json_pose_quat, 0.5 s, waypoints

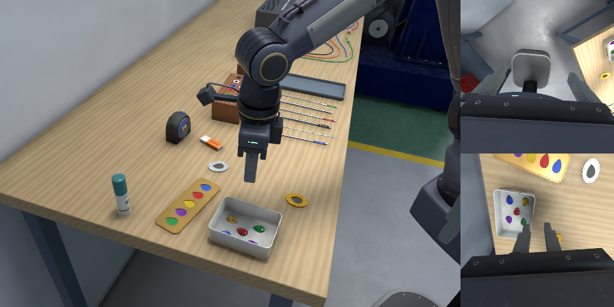R 443 -416 116, 0 0 -100, -69 -72 0, 23. L 445 -37 269, 0 0 -100, 0 -100 0, 110. Camera 787 -46 555, -49 -61 -63, -81 59 5
{"right": {"position": [0.443, -0.416, 0.116], "rotation": [0.000, 0.927, -0.374, -0.002], "gripper": 0.023}, "left": {"position": [0.445, -0.037, 0.269], "rotation": [0.001, -1.000, 0.000, 0.001], "gripper": 0.110}}

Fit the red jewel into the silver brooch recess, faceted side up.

{"right": {"position": [0.482, -0.377, 0.052], "rotation": [0.000, 0.857, -0.515, -0.001]}, "left": {"position": [0.444, -0.037, 0.269], "rotation": [0.000, -1.000, 0.000, 0.000]}}
